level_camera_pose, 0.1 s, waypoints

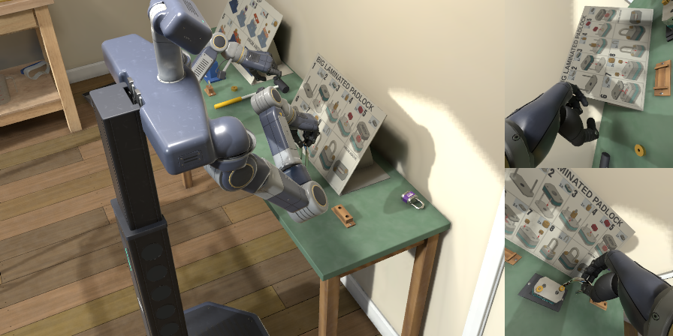R 99 1163 1496, 5 100 3, 91 -6 40, 5, tips 15 36 124, 23 56 125, 6 56 125, -10 43 56, -22 42 51. L 7 1163 1858, 39 86 32, -89 25 39, 14, tips 17 -26 106, 17 -68 108, 7 -43 74, -10 -40 66, -22 -39 59. Base. Camera 1346, -3 64 77, 100 5 0
R525791624505600503591494540005t500500500i500500500m500500500r500500500l500500500 L502791715539586532411525539014t500500500i500500500m500500500r500500500l500500500 B500500500

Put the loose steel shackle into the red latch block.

R518793632506600504591493540000t502515495i498492497m500492497 L502791715538587532411525539015m500499499l501499498
